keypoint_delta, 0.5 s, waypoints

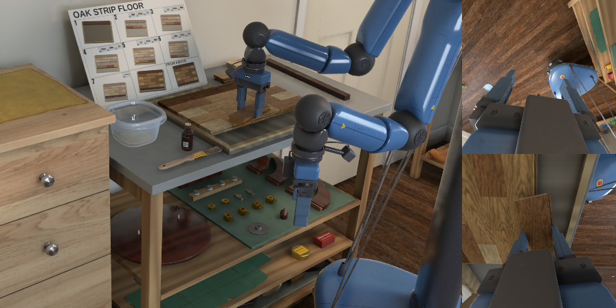R 107 755 1791, 0 100 1, 81 1 -58, 50. L 200 738 1223, 0 100 0, 7 0 100, 94. Base. Camera 1626, 3 45 89, 100 -7 0

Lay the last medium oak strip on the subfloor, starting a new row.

R476509439516501501482501493 L500500500 B500500500
